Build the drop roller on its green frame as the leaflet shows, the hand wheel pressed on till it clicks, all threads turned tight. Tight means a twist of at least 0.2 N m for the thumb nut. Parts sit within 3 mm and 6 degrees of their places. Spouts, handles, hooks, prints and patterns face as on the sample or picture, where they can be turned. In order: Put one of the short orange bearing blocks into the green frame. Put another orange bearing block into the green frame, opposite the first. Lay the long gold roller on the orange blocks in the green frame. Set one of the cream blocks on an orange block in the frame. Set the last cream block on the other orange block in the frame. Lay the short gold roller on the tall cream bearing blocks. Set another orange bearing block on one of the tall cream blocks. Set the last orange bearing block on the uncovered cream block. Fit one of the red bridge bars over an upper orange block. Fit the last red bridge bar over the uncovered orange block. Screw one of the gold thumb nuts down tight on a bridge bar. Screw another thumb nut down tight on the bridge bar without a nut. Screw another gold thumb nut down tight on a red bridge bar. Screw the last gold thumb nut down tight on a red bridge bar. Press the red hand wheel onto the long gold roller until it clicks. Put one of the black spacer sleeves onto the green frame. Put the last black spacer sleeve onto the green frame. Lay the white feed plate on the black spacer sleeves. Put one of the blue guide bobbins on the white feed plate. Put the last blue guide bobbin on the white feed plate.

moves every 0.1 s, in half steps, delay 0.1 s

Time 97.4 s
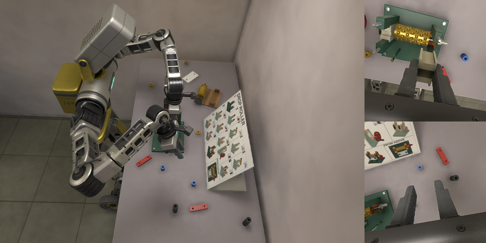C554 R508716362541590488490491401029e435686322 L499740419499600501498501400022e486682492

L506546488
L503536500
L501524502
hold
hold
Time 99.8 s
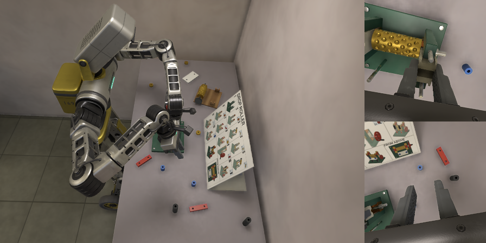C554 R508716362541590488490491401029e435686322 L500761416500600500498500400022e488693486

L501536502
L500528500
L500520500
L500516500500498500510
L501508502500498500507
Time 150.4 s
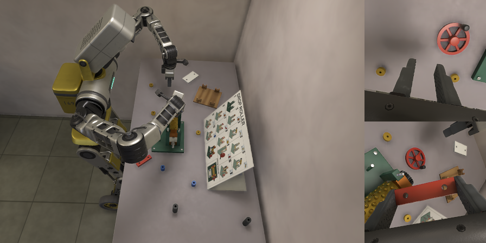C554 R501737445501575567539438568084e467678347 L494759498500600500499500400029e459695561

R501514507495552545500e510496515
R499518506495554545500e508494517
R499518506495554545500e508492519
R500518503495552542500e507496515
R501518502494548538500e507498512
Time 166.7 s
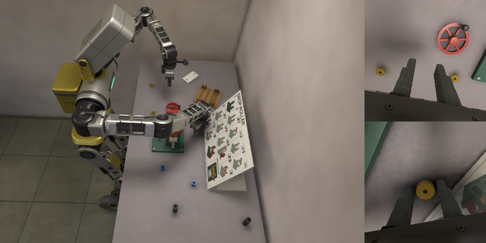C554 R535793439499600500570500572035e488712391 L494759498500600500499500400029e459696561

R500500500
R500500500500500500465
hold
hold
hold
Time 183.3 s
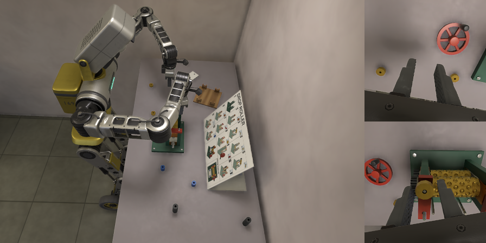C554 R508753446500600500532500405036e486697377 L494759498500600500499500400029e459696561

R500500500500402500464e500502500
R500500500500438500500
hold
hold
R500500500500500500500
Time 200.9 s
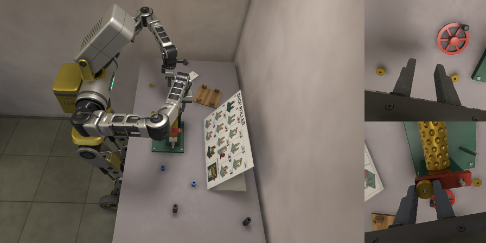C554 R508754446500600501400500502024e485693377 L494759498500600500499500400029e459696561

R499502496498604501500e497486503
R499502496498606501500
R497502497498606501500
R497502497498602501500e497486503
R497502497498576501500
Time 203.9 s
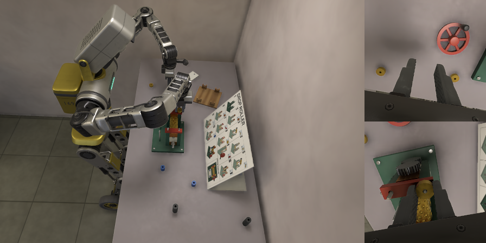C554 R508754446500600500600500501024e482680381 L494759498500600500499500400029e459696561

R500502500500500500512
hold
hold
hold
R500498503500488500500
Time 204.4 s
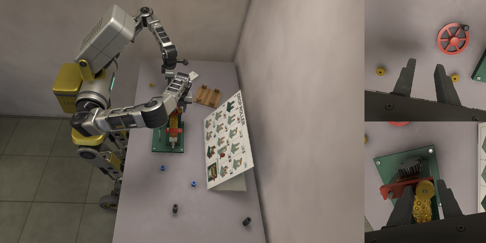C554 R508754446500600500600500500036e482680381 L494759498500600500499500400029e459696561

R501498502500466500500
R500500500500440500500
R499500498500416500500e505514493
R500500500500400500500
R500500500500394500500
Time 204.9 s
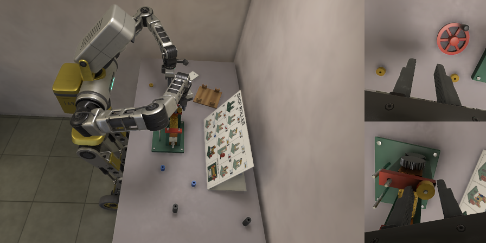C554 R507754446500600500587500549036e483682380 L494759498500600500499500400029e459696561

R502500499500394500500e505516496
R500500500500394500500
R500500500500394500500
R500502500500394500500e503514495
R500502500500394500500
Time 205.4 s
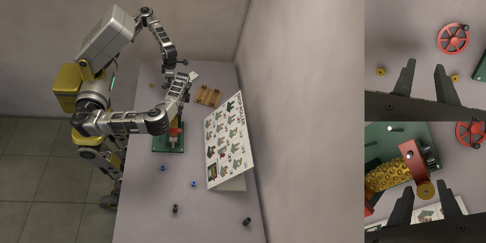C554 R508754446500600500507500600036e484687378 L494759498500600500499500400029e459696561

R498500501500394500500
R500500500500396500500e503514497
R500500500500396500500
R502500499500418500464
R502500499500458500500
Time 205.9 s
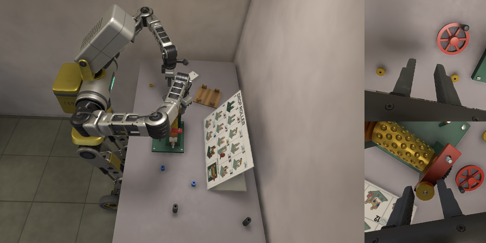C554 R507754446500600500423500563036e485691378 L494759498500600500499500400029e459696561

R500500500
hold
hold
hold
R500500500500514500500
R500500500500528500500
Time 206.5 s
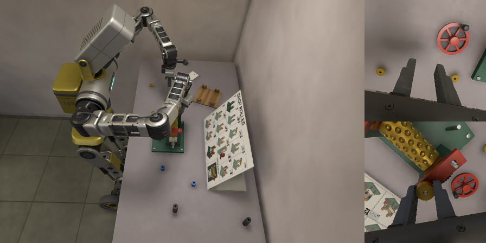C554 R507754446500600500417499556025e485692377 L494759498500600500499500400029e459696561

R500500500500544500500e498488504
R500500500500556500500
R500500500500554500500
R502500499500548500500
R502500499498544501500
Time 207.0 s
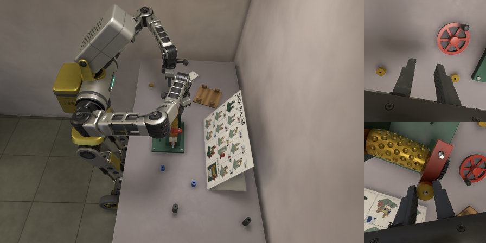C554 R507754446500600501448499585024e485690378 L494759498500600500499500400029e459696561

R502500499498542501500
R502500499500542500500e498488504
R502500499500542500500
R502500499500542500500
R502500499500542500500
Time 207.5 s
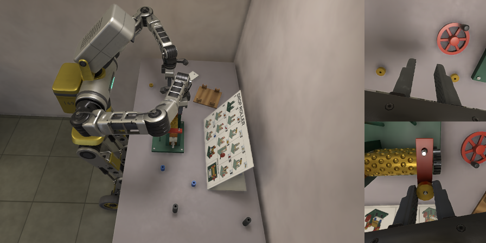C554 R507754446500600500485500599024e484688378 L494759498500600500499500400029e459696561

R502500499500542500500
R502500499500542500500
R502500499500542500500
R502500499500542500500
R502500499500542500500e497488505
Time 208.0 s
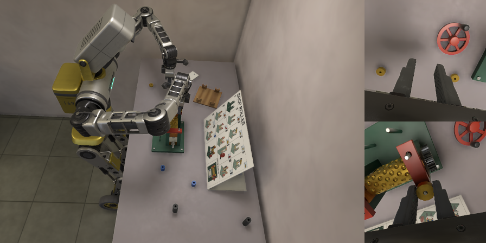C554 R507754446500600501524500597024e484687378 L494759498500600500499500400029e459696561

R502500499500542500500
R502500499498544501500
R502500499498542501500
R500500497500532500500
R500500500500494500500
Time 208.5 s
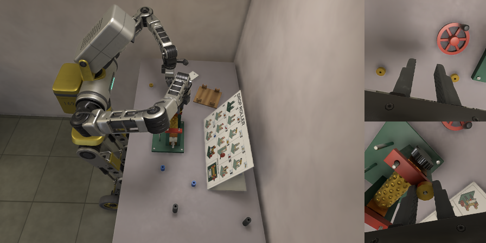C554 R507754446499600500556500583024e484685379 L494759498500600500499500400029e459696561

hold
hold
hold
hold
R500500500500510500500
R500500500500522500500
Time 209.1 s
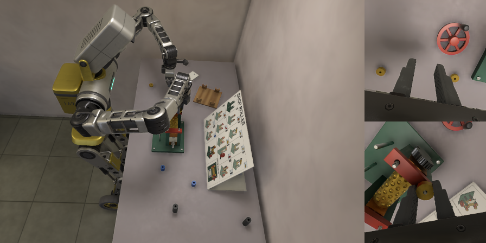C554 R508754446499600500554500584024e484686379 L494759498500600500499500400029e459696561

R500500500500520500500
hold
hold
R500500500500506500512
hold
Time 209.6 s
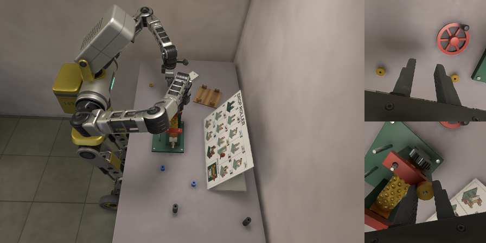C554 R507754446499600500560500580024e484685379 L494759498500600500499500400029e459696561

hold
hold
hold
hold
R500490500500500500505 L498488504
R498476501500498500511 L494478512
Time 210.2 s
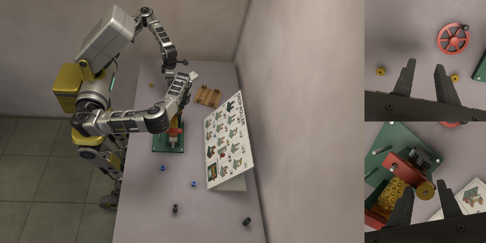C554 R507754446499600500562500578036e484685379 L494759498500600500499500400029e459696561

R486458508500490500500 L486474537
R471450518500478500505e490470510 L474478564
R448460534500460500500 L467488583
R431474545500446500500 L465500587
R428488548500438500500 L472514574
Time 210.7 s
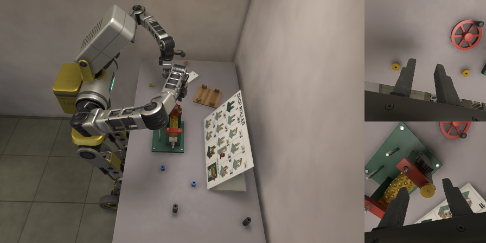C554 R501745450500600501548500588052e482680381 L489754511500600500499500400029e445698569

R432498547500436500500 L480522555
R436508541500436500500 L489524532
R440516538500436500500e503506536 L496520514
R448530534500436500500e504512537 L500512503
R455542531500436500500
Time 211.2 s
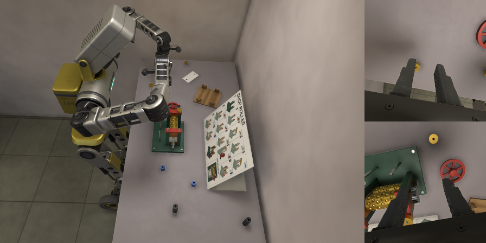C554 R483745462500600500491500600052e483681390 L484758523500600500499500400029e432704574

R462552526500436500500
R469560519500436500500
R476570514500436500500
R482576512500438500500 L500500500
R486578508500442500500e505540522
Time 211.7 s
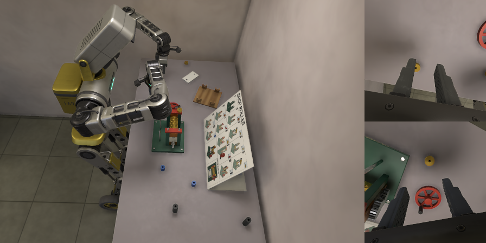C554 R474759468500600500436500577052e485690399 L484759523500600500499500400029e432704574

R492578506500446500500
R495568504500458500500
R497556503500470500500
R500538500500480500500
R500524500500490500500
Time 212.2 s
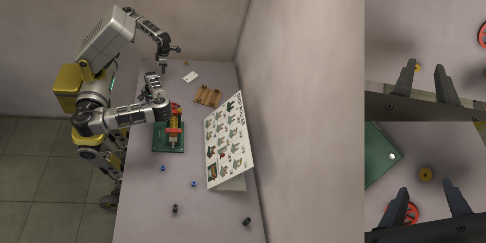C554 R471779470500600500409500542052e486701403 L484759523500600500499500400029e432704574

R500510500500496500500
hold
hold
R500512500500498500500
R499526498500496500500
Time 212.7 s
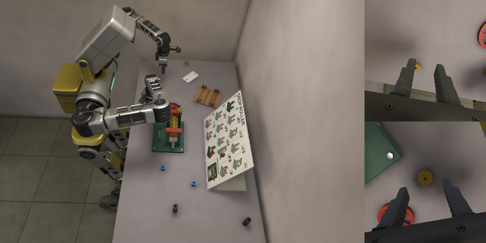C554 R471782470500600500407500537052e486703404 L484759523500600500499500400029e432704574

R499540498
R500546500502498499500
R500540500
R500526500
R500512500
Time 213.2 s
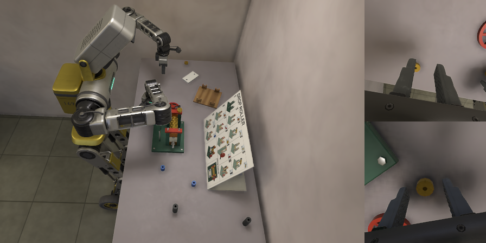C554 R471791470500600500406500535052e486709405 L484759523500600500499500400029e432704574

hold
R500500500
R500500500500500500460
R500500500500500500460
R500500500500500500463
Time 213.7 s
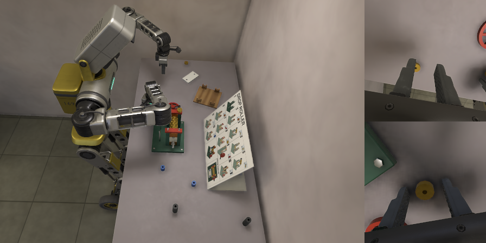C554 R471793470501600500406500535037e486710405 L484759523500600500499500400029e432704574

hold
hold
hold
R500488500e502484499
R500474500500498500500
R502450499500488500500
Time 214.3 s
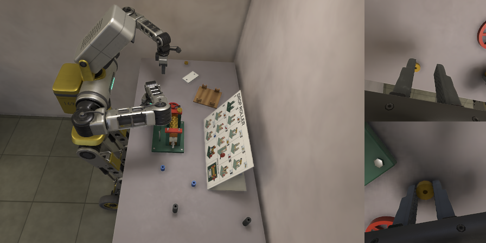C554 R471792470500600500406500535024e486708405 L484759523500600500499500400029e432704574

R501430494498478501500
R500412484498466501500
R500406472500454500500
R504410453500444500500
R504420438498438501500e496452431
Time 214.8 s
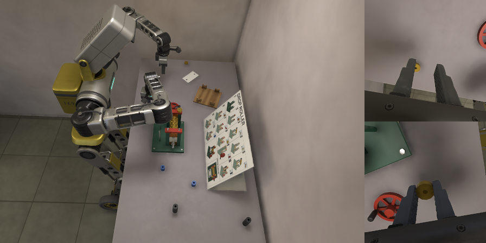C554 R471773467500600500401500511024e487698399 L484759524500600500499500400029e432704574

R504438425498436501500
R503454418500434500500
R508464414500434500500
R518468417498434501500
R529470421498434501500
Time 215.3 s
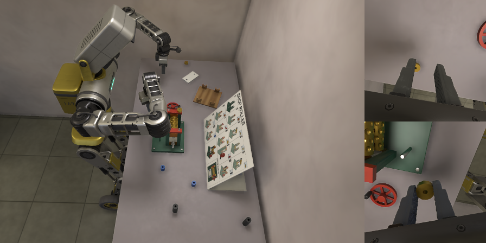C554 R473757447500600501412501453024e484690376 L484759523500600500499500400029e432704574

R541468426497434500500
R556468432499434498500e471496431
R569466439500434500500
R581468448500438500500
R589472457500440500500
